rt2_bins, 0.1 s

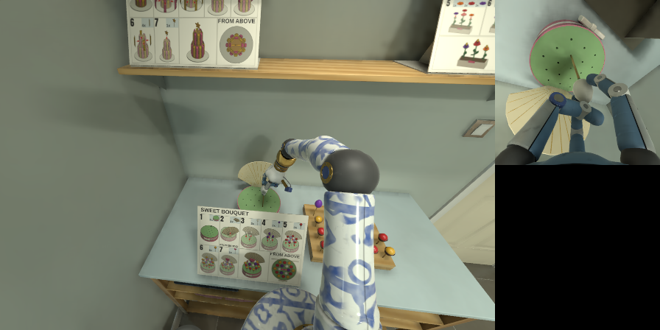R 594 142 1016, 5 29 -95, -8 95 29, 37, tips 0 28 102, 23 12 151, -23 11 151. Base. Camera 25 162 1628, 76 10 -64, 12 -99 0

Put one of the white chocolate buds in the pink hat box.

0 128 128 126 128 128 128 216 128 128 128 128 128 128 128 128 128 128 128 128
